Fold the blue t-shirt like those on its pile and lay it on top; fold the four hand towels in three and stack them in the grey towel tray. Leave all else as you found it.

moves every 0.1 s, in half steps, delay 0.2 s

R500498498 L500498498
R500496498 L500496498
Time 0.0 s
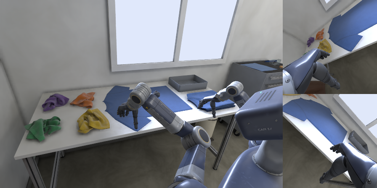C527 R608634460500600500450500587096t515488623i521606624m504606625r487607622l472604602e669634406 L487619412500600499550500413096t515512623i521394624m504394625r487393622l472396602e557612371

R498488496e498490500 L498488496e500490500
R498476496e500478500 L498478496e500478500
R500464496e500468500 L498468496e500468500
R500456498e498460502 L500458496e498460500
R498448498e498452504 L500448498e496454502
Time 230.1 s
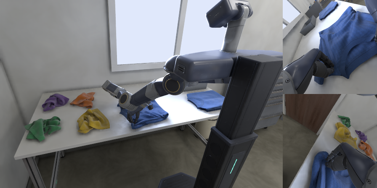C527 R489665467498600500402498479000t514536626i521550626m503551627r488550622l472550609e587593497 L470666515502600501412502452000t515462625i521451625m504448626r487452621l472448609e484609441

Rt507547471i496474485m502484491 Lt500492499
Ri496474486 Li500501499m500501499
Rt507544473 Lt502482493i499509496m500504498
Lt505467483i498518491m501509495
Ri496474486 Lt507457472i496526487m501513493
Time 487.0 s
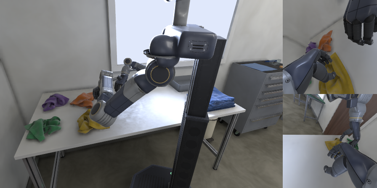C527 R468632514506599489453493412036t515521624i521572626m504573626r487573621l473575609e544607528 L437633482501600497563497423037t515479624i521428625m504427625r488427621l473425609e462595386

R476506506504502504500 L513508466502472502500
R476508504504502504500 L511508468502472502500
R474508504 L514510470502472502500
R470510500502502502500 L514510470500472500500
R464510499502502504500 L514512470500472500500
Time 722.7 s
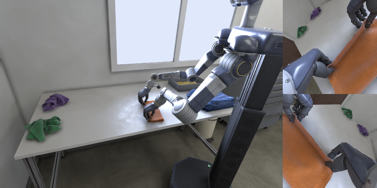C527 R509665533505600502413505452000t516537624i521553626m505551626r487547621l472549609e605603547 L518666483506600499599494485000t515464625i521449626m502449626r488453622l472451609e551598402

R506504500t505543475i497475488 L504502496
R508494502t506544475 L506490496
R510480502i497474487m503485492 L508478496
R510464502 L510462498i497527486
R510452504502502500500 L510448498500500502500
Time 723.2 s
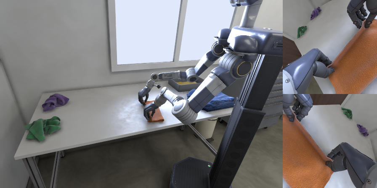C527 R510663533505600502413506452000t517541624i522554626m503549626r487547621l472549609e606604547 L519663482506600499599493485000t515464625i521449626m502449626r488453622l472451609e551598401

R508444504 L508442498500502502500e486484494
R506442502500504500500 L504442500500504502500e482480492
R504442504500510502500 L500444502502510502500e482480492
R502444506500514504500 L496444502502512502500e482480490
R500444508498514504500 L492444504500512504500e480476494
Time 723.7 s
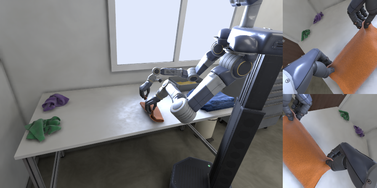C527 R511649534505600503411505455000t517542623i522554626m503548625r487547621l472549609e608604549 L520648483505600499598495481000t515464625i521449626m502449626r488453621l472451609e548594399

R500444508498512504500 L490444506500514504500
R498444510500512504500 L486446510502514504500t506455474
R498446514500514502500 L480446512502514504500
R498446516498514502500 L478446514502514504500
R496448516498512504500 L474448516502514502500e474466504
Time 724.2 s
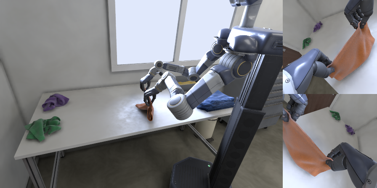C527 R511634537502600501406502467000t517542623i522554626m503548625r487547621l472549609e608603551 L516633485501600500595499469000t516464625i521449626m502449626r488453621l472451609e543587398

R496448516500512504500 L470448518502514502500
R496448518500514504500 L466448519502512504500
R494450520498514504500e488480518 L462450521502512504500
R494450520498512504500 L460452521502514504500
R494454520500510502500 L460454521502512504500
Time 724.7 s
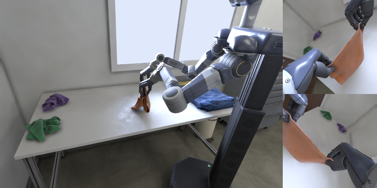C527 R509620542498600500402498480000t517542623i522554626m503548625r487547621l472549609e606599554 L506619491498600501590502457000t516464625i521449626m502449627r488453621l472451609e536579400

R494460518500510502500 L460460519500510504500
R496468516500510502500 L466468517500508502500
R498478512500506502500 L478478510502506502500e490480508
L490488504
R502496500
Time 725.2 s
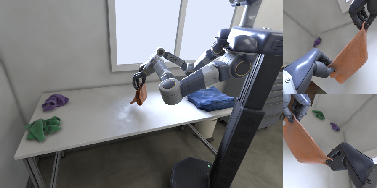C527 R507610547496600500401496488000t517542623i522554626m503548625r487547621l472549609e604596557 L496610496496600502586505449000t517464625i521448626m502449627r488453621l472451609e533572403

L502500496
hold
hold
hold
hold
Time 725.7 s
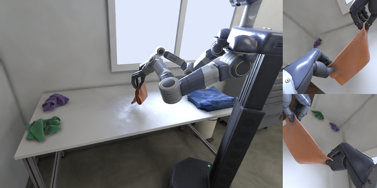C527 R507610547496600500401496488000t517542623i522554626m503548625r487547621l472549609e604595557 L496610496496600503586505449000t517464625i521448626m502449627r488453621l472451609e532571403

hold
hold
hold
hold
hold
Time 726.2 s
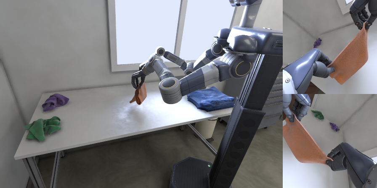C527 R507610547496600500401496488000t517542623i522554626m503548625r487547621l472549609e604595557 L496610496496600503586505449000t517464625i521448626m502449627r488453621l472451609e532571403

hold
hold
hold
hold
hold
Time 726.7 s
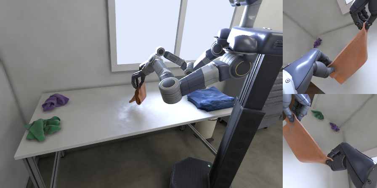C527 R507610547496600500401496488000t517542623i522554626m503548625r487547621l472549609e604595557 L496610496496600503586505449000t517464625i521448626m502449627r488453621l472451609e532571403

hold
hold
hold
hold
hold
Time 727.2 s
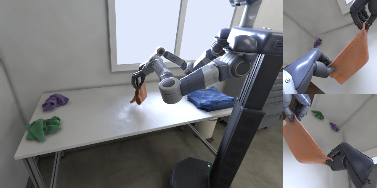C527 R507610547496600500401496488000t517542623i522554626m503548625r487547621l472549609e604595557 L496610496496600503586505449000t517464625i521448626m502449627r488453621l472451609e532571403

R502492500500502502500 L502502500504500498500
R502486498500502504500 L502506500508500496500
R504480498500500506500 L502510500512498494500
R504474496498500506500 L504514502516498490500
R504470494498502506500 L506516506518498490500
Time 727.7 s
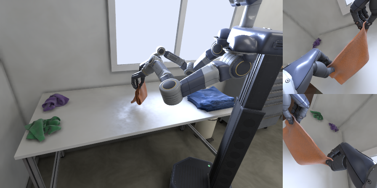C527 R507608547493600500401493489000t517542623i522554626m503548625r487547621l472549609e604596557 L496611496498600508586505450000t517464625i521448626m502449627r488453621l472451609e534574402

R504470494500502508500 L506518508518498490500
R504470496500502508500 L504518510520496488500
R504472496498502508500 L504518512520496488500
R502472496498502508500 L506518512520498490500
R502474494498502508500 L506518512520498490500
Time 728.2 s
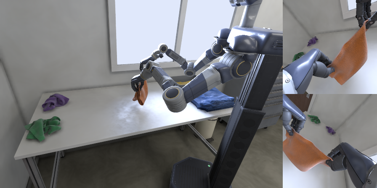C527 R507600546486599499401486491000t517542623i522554626m503548625r487547621l472549609e604595558 L497616500509596525588504453000t516464625i521448626m502449626r488453621l472451609e538582399

R504474494500502508500 L506516514520496488500e514520498
R504476494500502508500 L506516514518496488500e512518500
R504476494500502506500 L508518516520496490500e516522502
R504476494500502506500 L508518518520496490500
R502476492500502506500 L508518520520496490500
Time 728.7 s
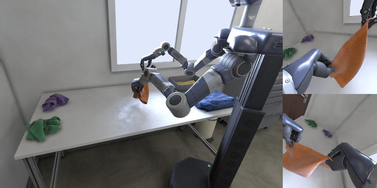C527 R507593545479598498402479493000t517542623i522554626m503548625r487547621l472549609e604596558 L499621505517589543590503457000t516464625i521448626m502449626r488453621l472451609e543588398

R502478492498502504500 L508516522520496492500
R502478492498502504500 L510516524520496490500
R502480492500500506500 L510516526520496490500
R504480492500500506500 L510518528520494490500
R504480492500502504500 L510516530520494492500
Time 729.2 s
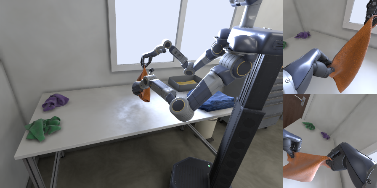C527 R507587543475597498403475494000t517542623i522554626m503548625r487547621l472549609e603595558 L501626512524577559592502461000t516464625i521448626m502449626r488453621l472451609e548595401

R502482490500502504500 L510516528518496492500
R502484490500500504500e498496506 L508514526518496492500
R502488492500500504500e500496506 L506510522514496494500
R502490496500502504500 L506508516510498496500
hold
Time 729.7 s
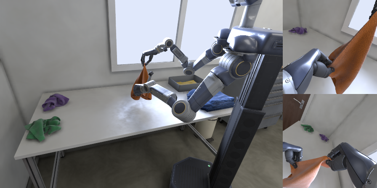C527 R507583541471596498404471495000t517542623i522554626m503548625r487547621l472549609e603594559 L503630520526564572594501465000t516464625i521448626m502449626r488453621l472451609e552599405

L504500500
hold
hold
hold
hold
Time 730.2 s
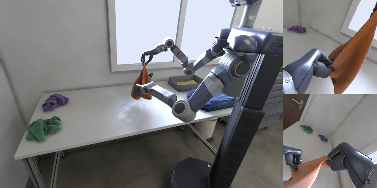C527 R507583541470595499405470496000t517542623i522554626m503548625r487547621l472549609e603594558 L503630521527562573594501465000t516464625i521448626m502449626r488453621l472451609e552599406

hold
hold
hold
hold
hold
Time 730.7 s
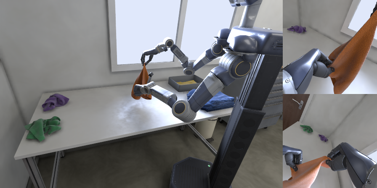C527 R507583541470595499405470496000t517542623i522554626m503548625r487547621l472549609e603594558 L503630521527563573594501465000t516464625i521448626m502449626r488453621l472451609e552599406

hold
hold
Lt505456476r500499500
Lt503468485i498516493m502506495r499493501l498494502
Lt500495497i500495499m501488500r499484501l498485502
Lt499516500i500481499m501480499r499474502l500478501
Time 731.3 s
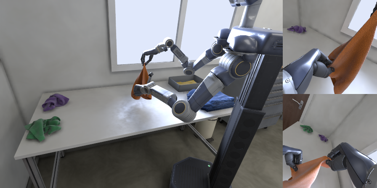C527 R507583541470595499405470496000t517542623i522554626m503548625r487547621l472549609e603594558 L503630521527563573594501465000t516464625i521448626m502449626r488453621l472451609e552599406

Lt499520500i500480499m501482499r500482500l502480499
Lt499520500i500482498m501486499r501491499
Lt499507500i500493500m500494500r501496498l501494499
Lt500501500i500499500
hold
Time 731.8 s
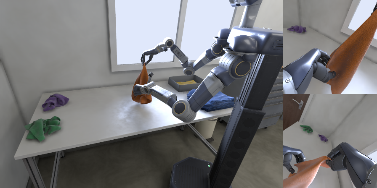C527 R507583541470595499405470496000t517542623i522554626m503548625r487547621l472549609e603594558 L503630521527563573594501465042t515482624i521425625m504426625r487428622l472425610e552599406

Lt500499500i500502500r500499500
Li500501500
hold
hold
hold
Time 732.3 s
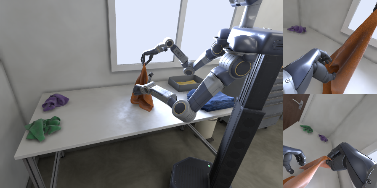C527 R507583541470595499405470496000t517542623i522554626m503548625r487547621l472549609e603594558 L503630521527563573594501465041t515481624i521426625m504425625r487425621l472423609e552599406

hold
hold
hold
hold
hold
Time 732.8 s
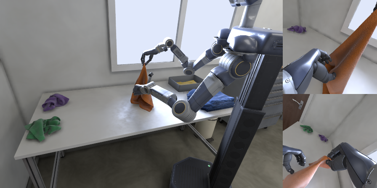C527 R507583541470595499405470496000t517542623i522554626m503548625r487547621l472549609e603594558 L503630521527563573594501465041t515481624i521426625m504425625r487425621l472423609e552599406

hold
hold
hold
L504498500
hold
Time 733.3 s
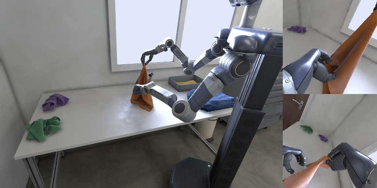C527 R507583541470595499405470496000t517542623i522554626m503548625r487547621l472549609e603594558 L503630521527563573594501465041t515481624i521426625m504425625r487425621l472423609e552599406

hold
hold
hold
hold
hold
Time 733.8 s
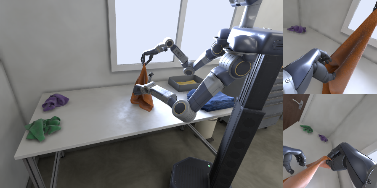C527 R507583541470595499405470496000t517542623i522554626m503548625r487547621l472549609e603594558 L503630522527562573594501465041t515481624i521426625m504425625r487425621l472423609e552600406

hold
hold
hold
hold
hold
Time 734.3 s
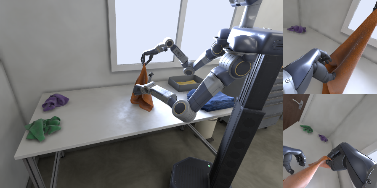C527 R507583541470595499405470496000t517542623i522554626m503548625r487547621l472549609e603594558 L503630522527562573594501465041t515481624i521426625m504425625r487425621l472423609e552600406

hold
hold
hold
hold
hold
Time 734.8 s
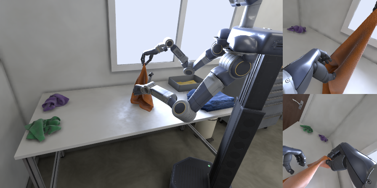C527 R507583541470595499405470496000t517542623i522554626m503548625r487547621l472549609e603594558 L503630522527563573594501465041t515481624i521426625m504425625r487425621l472423609e552600406

hold
hold
L496496496500504500500t500502500i500498500m500499500r500498500l500498500
L488494494498506500500
L478490490496508500500
L476490490496512500500
